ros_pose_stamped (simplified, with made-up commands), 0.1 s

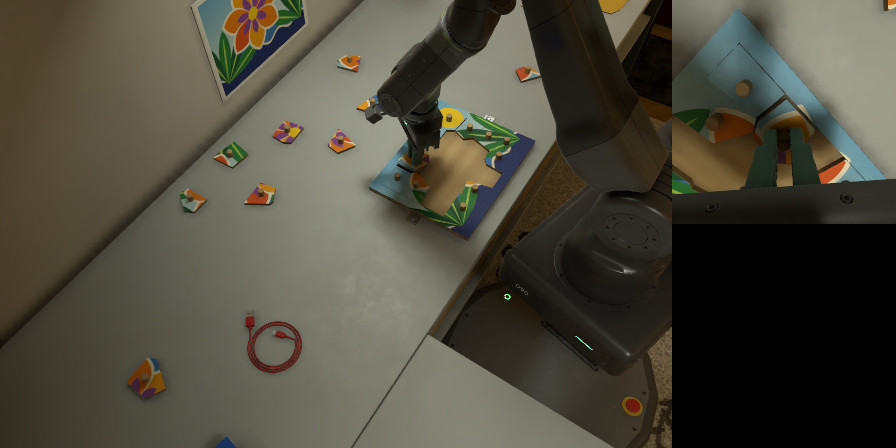R 101 -412 34, 0 0 -100, -38 -93 0, 11. Base. Camera 653 114 937, -30 -47 -83, -77 63 -8
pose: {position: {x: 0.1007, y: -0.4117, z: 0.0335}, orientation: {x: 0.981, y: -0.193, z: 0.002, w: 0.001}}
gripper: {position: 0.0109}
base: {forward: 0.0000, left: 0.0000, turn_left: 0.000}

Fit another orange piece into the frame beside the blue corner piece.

pose: {position: {x: 0.1025, y: -0.4122, z: 0.0292}, orientation: {x: 0.981, y: -0.193, z: 0.002, w: 0.001}}
gripper: {position: 0.0000}
base: {forward: -0.0001, left: 0.0001, turn_left: 0.000}
